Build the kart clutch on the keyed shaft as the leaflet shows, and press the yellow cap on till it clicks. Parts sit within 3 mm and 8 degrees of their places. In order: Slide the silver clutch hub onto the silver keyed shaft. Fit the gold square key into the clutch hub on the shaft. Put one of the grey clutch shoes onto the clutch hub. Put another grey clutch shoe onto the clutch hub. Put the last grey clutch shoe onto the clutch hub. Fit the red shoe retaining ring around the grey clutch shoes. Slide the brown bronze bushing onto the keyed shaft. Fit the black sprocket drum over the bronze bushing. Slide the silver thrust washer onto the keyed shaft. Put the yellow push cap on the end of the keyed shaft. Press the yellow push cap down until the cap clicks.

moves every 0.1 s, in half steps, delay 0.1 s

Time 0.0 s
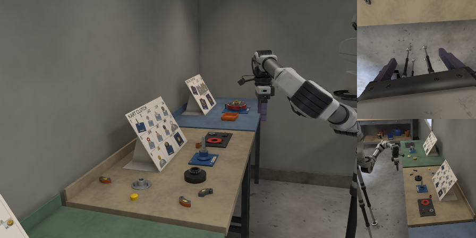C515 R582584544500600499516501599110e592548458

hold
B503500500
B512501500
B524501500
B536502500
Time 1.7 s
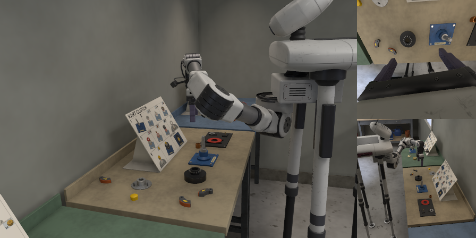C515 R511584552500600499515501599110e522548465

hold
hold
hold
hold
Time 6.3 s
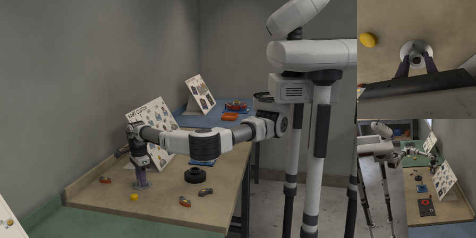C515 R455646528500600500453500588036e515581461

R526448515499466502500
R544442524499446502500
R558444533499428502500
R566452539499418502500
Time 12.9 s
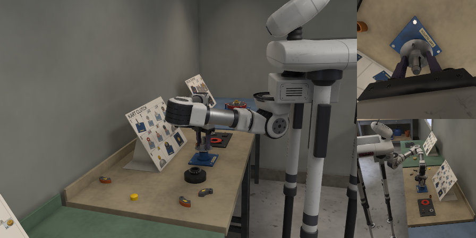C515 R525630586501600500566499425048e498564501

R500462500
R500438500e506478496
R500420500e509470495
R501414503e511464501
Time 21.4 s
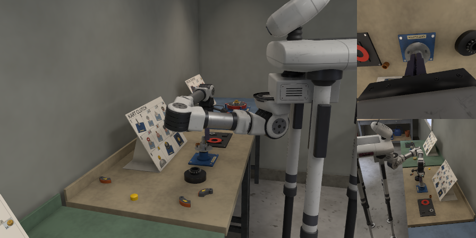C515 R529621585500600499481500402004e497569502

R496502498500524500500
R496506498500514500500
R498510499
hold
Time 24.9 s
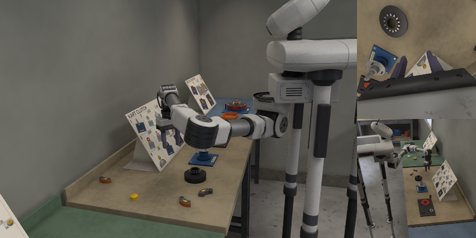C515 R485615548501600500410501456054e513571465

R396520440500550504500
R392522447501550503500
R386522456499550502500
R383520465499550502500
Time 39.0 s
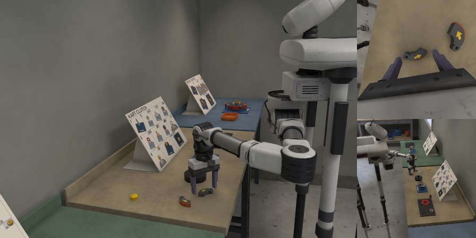C515 R519644504500600500410499456080e576588435

R500510500500500500500
R500504500
hold
R500500500500500500472
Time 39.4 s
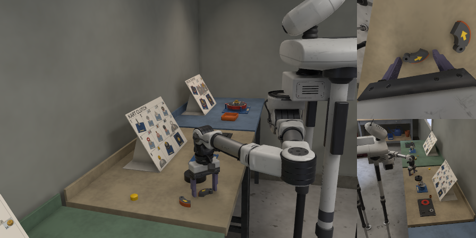C515 R519647505500600500410500457080e577589435

hold
hold
hold
hold
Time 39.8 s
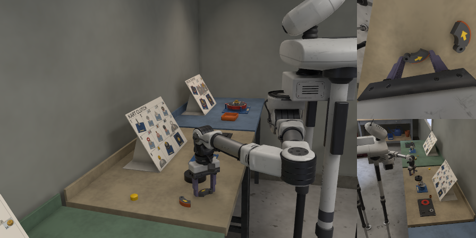C515 R519647505500600500410500457064e577589435

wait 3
R500482504
R502460514500502500500
R504444533500508500500
R505438554500512500500
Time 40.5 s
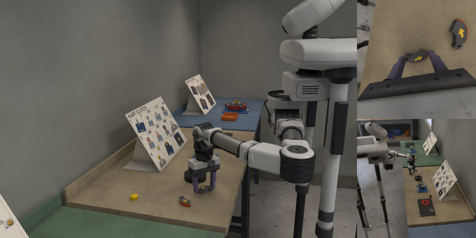C515 R519642506500600500410500457063e575587436

R505438580500516500500
R509442600500520500500e398474544
R511448610501524498500e390472557
R511452614501526498500
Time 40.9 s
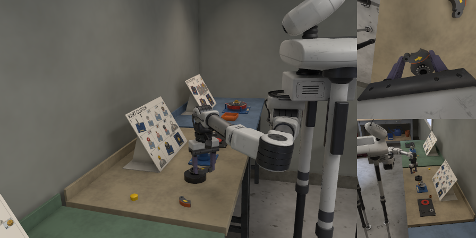C515 R520629523499600500405499468063e559580442

R509454618500524500500
R509456618500524500500
R509456618502524501500
R509456618502526501500
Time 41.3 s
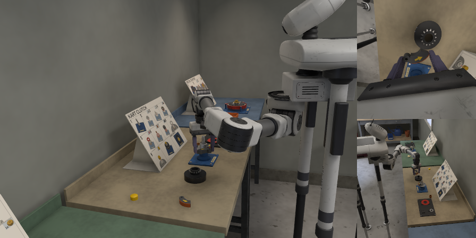C515 R522619548500600499401500487063e535571460

R511456619501526498500
R511460619501524498500
R509470614502524501500
R509484605502522501500e462490606
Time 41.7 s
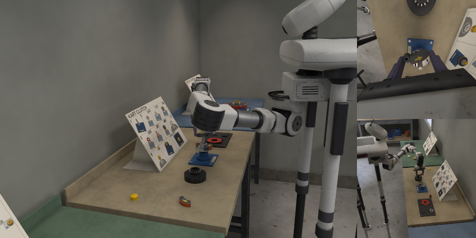C515 R524609574500600500400500506063e519562485

R506512583502518501500e472508584
R505540558502512501500
R501558530502506501500
R500566509
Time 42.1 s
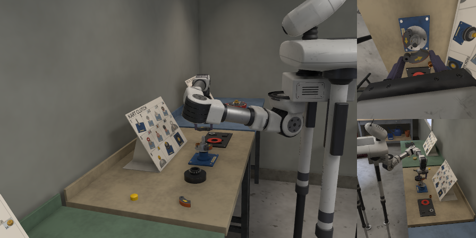C515 R526611593500600500402500519063e513563504

R500554500
R501534498
R501516498
hold
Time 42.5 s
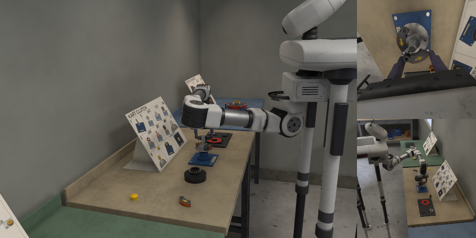C515 R526623594500600501402500520063e511568505

hold
hold
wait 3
R496508500
R496518500498502499500
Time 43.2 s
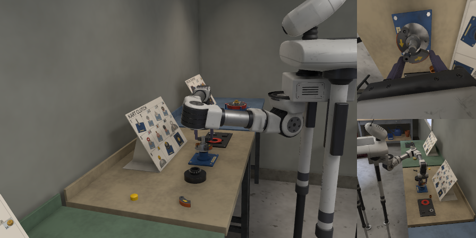C515 R526624594500600501402499520063e511568505

R498520499
R498516499500500500500
R498516499502494501500
R499516497500490500500
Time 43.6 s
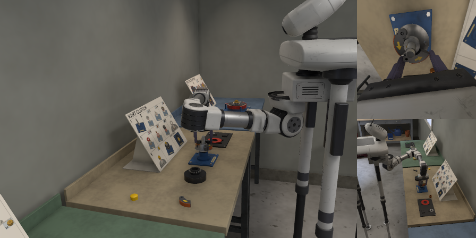C515 R525628594500600501402500519063e511570505

R499514497500490500500
R498510499500492500500
hold
hold
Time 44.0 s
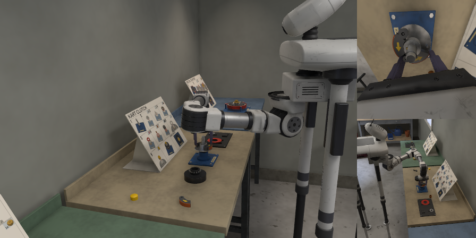C515 R525630594500600500401500513063e511571504

hold
R500500500500500500510
R500500500500500500506
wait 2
R501490498
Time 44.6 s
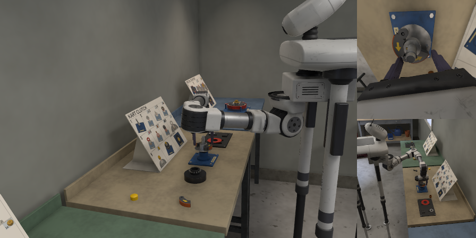C515 R525630594500600500401500513072e511571504

R501472498
R499450497500502500500
R497428492
R492430471500506500500
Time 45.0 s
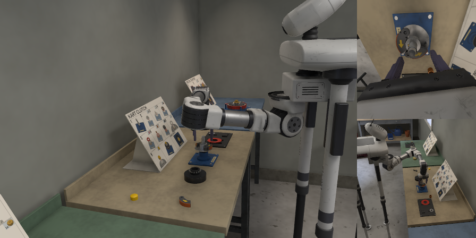C515 R525620593500600500401500514069e512566503

R484452441500514500500
R476480413500522500511e525514417
R472502393499526502500
R469516385499528502500
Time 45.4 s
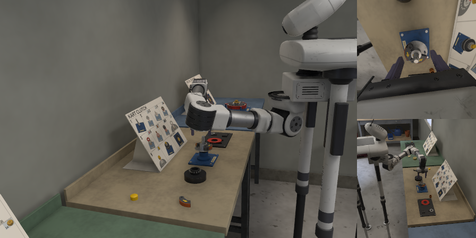C515 R521614579500600501403500526069e516566492

R470524383498528499500
R470526383500528500500
R470528383499528502500e577522402
R470528383497528501500e584502410
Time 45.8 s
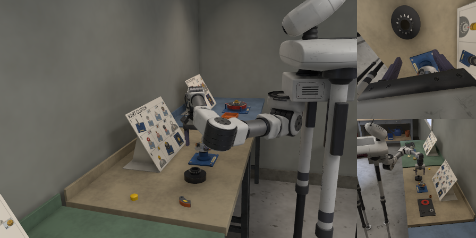C515 R515619553500600501411499546080e528574467

R470528383498528499500e585512421
R467526384500528500500
R467528384499528502500
R468528382499528502500
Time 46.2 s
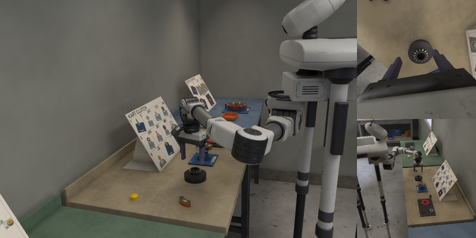C515 R508625527500600501423500563080e547578449

R470528383497528501500
R470530388497528501500
R470534392497526501500
R475538405500522500500
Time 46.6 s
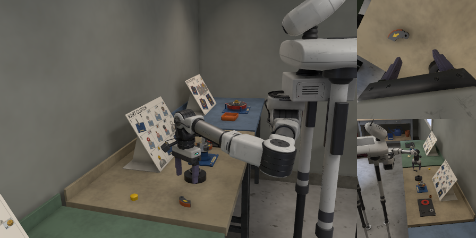C515 R502632502500600500438500578080e564584440

R480542426500518500500
R486538451499514502500
R492532476
R497520492
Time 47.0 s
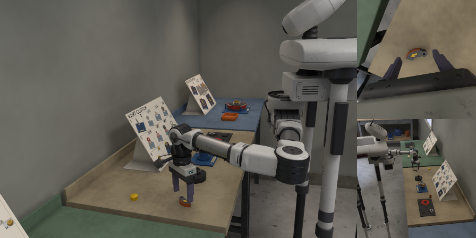C515 R498640488500600501448499585080e572589437

hold
hold
hold
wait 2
R503510504498498499500
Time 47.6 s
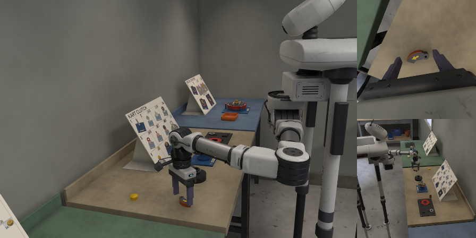C515 R498642487500600500448500585080e572590437

R506518505498496499500
R505520504500496500500
R502518501
R501512498
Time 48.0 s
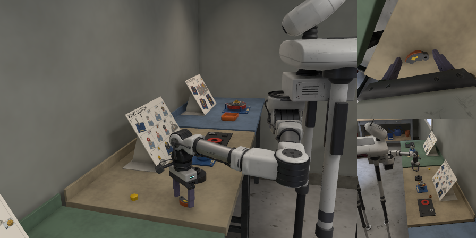C515 R499645488500600500446500584080e573591437

hold
R500500500
R500500500500500500472
hold
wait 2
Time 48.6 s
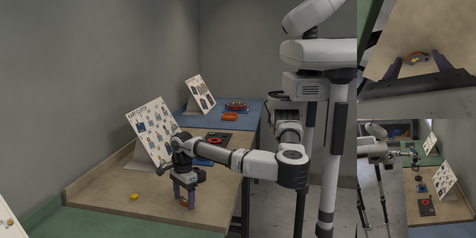C515 R499646488500600500446500584080e573592437

hold
hold
hold
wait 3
R501482507e495502502
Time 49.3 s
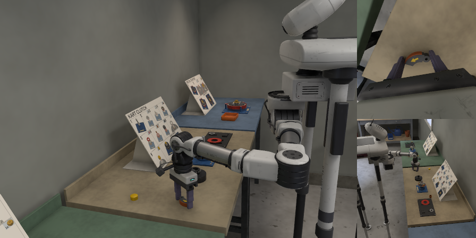C515 R499646488500600500446500584063e573592437

R504464515e490488502
R508452535500502500500e483478503
R510444556500506500500
R515444579500508500500
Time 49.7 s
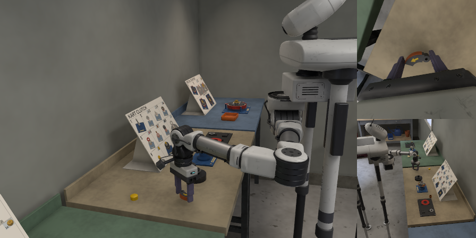C515 R500640492500600500446500584063e571589437

R519448594501508498500
R523452604501508498500
R524456610500508500500
R524458612500508500500
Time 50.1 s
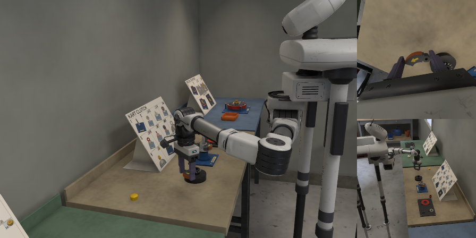C515 R503628511500600500451500587063e559583442

R522460611501508498500
R522460611503510499500
R524460612503510499500
R524458612500508500500
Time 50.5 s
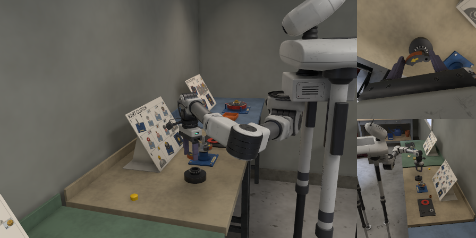C515 R508619536500600499457501590063e541575453

R522458611500508500500
R522462611500508500500
R523466609501510498500
R523476604503510499500
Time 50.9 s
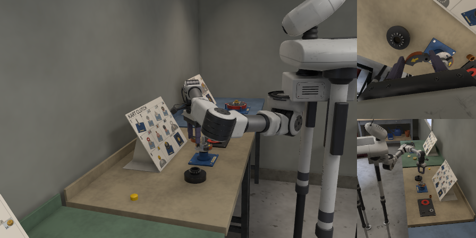C515 R513610560500600499463501593063e526566473

R519492594502508501500
R514520571
R509544546500502500500e477524542
R505560522e485538517
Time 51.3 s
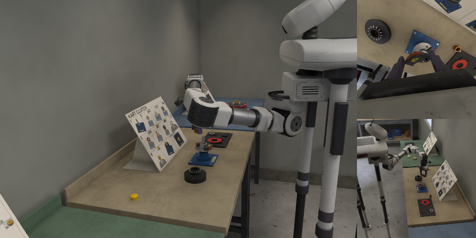C515 R517609580500600499468501595063e517562491

R501564507e493532501
R500550500
R501530498
R499514497
